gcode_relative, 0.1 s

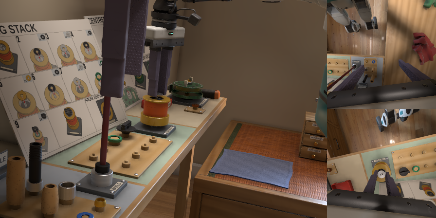R 470 -378 110, 0 0 -100, 53 85 -1, 29. L 454 238 265, 0 0 -100, 0 100 0, 128. Base. Camera 355 807 380, 8 -96 -26, -99 -11 10

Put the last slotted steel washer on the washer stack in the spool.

T1 G91 G1 X0.1 Y0.1 Z-1.1 A0.0 B0.0 C0.0 S26.0
